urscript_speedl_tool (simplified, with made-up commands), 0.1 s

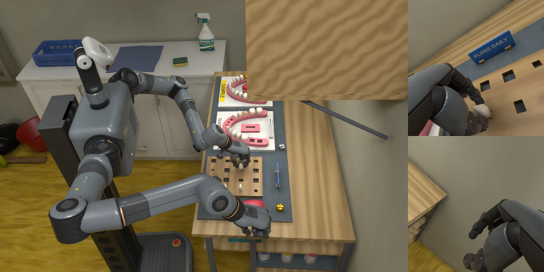R 59 940 580, 0 100 -1, 100 0 1, 13, tips 17 26 123, 25 66 125, 6 44 75, -13 40 67. L 49 1212 1085, 1 100 -1, -98 1 -18, 8, tips 17 -28 124, 25 -61 125, 6 -44 75, -13 -40 67. Camera 1270, -7 69 72, 100 9 0

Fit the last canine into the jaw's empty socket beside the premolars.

right: speedl(in_tool([0.000, 0.000, 0.000, 0.00, 0.00, 0.00]), a=5)
right: rq_move(220)
right: set_thumb([0.000, 0.000, 0.000])
right: set_index([0.000, 0.000, 0.000])
right: set_middle([0.000, 0.000, 0.000])
right: set_ring([0.000, 0.000, 0.000])
left: speedl(in_tool([-0.057, -0.005, -0.185, 0.01, 0.00, 0.12]), a=5)
left: rq_move(255)
left: set_thumb([0.004, -0.025, -0.010])
left: set_index([0.005, 0.022, -0.005])
left: set_middle([0.000, 0.000, 0.000])
left: set_ring([0.000, 0.000, 0.000])
